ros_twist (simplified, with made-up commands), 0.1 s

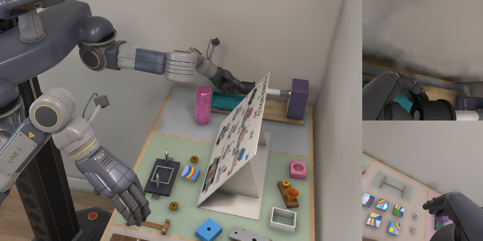R 514 -294 348, 0 0 -100, 100 0 0, 96, tips 15 -12 123, 21 106 124, 4 106 125, -13 107 122, -28 104 102. L 475 567 102, 95 -1 -31, 20 -74 64, 41, tips 14 -18 124, 23 -74 125, 5 -74 125, -10 -43 56, -22 -42 51. Base. Camera 874 -721 1001, -36 69 -63, 89 47 0

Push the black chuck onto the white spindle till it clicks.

right_twist: {linear: {x: -0.003, y: -0.003, z: 0.000}, angular: {x: 0.00, y: 0.00, z: 0.00}}
right_gripper: {position: 0.096}
right_thumb: {thumb_x: 0.000, thumb_y: 0.000, thumb_z: 0.000}
right_index: {index_x: 0.000, index_y: 0.000, index_z: 0.000}
right_middle: {middle_x: 0.000, middle_y: 0.000, middle_z: 0.000}
right_ring: {ring_x: 0.000, ring_y: 0.000, ring_z: 0.000}
right_little: {little_x: 0.000, little_y: 0.000, little_z: 0.000}
left_twist: {linear: {x: 0.040, y: 0.009, z: 0.003}, angular: {x: 0.00, y: 0.00, z: 0.00}}
left_gripper: {position: 0.027}
left_thumb: {thumb_x: 0.000, thumb_y: 0.000, thumb_z: 0.000}
left_index: {index_x: 0.000, index_y: 0.000, index_z: 0.000}
left_middle: {middle_x: 0.000, middle_y: 0.000, middle_z: 0.000}
left_ring: {ring_x: 0.000, ring_y: 0.000, ring_z: 0.000}
left_little: {little_x: 0.000, little_y: 0.000, little_z: 0.000}
cmd_vel: {linear: {x: -0.002, y: -0.001}, angular: {z: 0.01}}
